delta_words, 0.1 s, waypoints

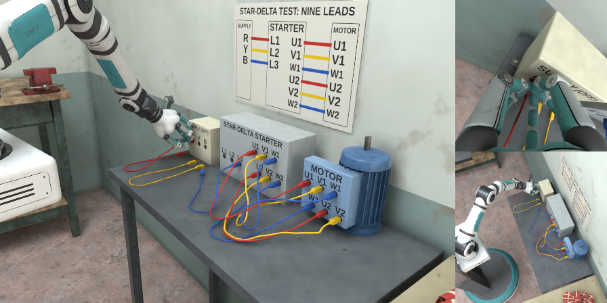R -139 424 1259, 62 68 40, 33 23 -91, 6, tips 0 -11 140, 7 -3 138, 6 7 138, -3 13 141, -11 -9 141. Base. Camera 493, 0 35 94, 100 0 0

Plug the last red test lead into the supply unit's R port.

R left 1 near 1 tipaway 0 close 4t500499500i501500500m501500500r499500500l499500500 B499500500
